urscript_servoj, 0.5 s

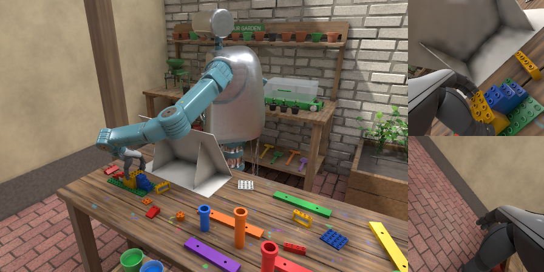R joints -49 18 92 121 86 -83 -29, 98 -581 218, 1 -1 -100, 97 -26 1, 96, tips 15 -12 123, 21 106 124, 4 106 125. L joints 56 59 -64 75 109 -84 -113, 422 365 65, 5 -2 -100, 47 88 0, 62, tips 15 -8 124, 23 -85 125, 6 -85 125. Torso joints 293. Base. Camera 34 1312 654, 8 -91 -40, -100 -8 -2
servoj([-0.8527, 0.3214, 1.6050, 2.1048, 1.5021, -1.4526, -0.4992]) # right
rq_move(0) # right
set_thumb([0.015, -0.012, 0.123]) # right
set_index([0.021, 0.106, 0.124]) # right
set_middle([0.004, 0.106, 0.125]) # right
servoj([0.9779, 1.0349, -1.1111, 1.3040, 1.9105, -1.4683, -1.9793]) # left
rq_move(91) # left
set_thumb([0.015, -0.008, 0.124]) # left
set_index([0.023, -0.085, 0.125]) # left
set_middle([0.006, -0.085, 0.125]) # left
set_torso([0.293])
set_base([0.000, 0.000, 0.0000])

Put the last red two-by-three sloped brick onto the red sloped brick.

servoj([0.9775, 1.0335, -1.1119, 1.3032, 1.9088, -1.4672, -1.9792]) # left
rq_move(61) # left
set_thumb([0.015, -0.003, 0.124]) # left
set_index([0.024, -0.090, 0.126]) # left
set_middle([0.007, -0.089, 0.125]) # left
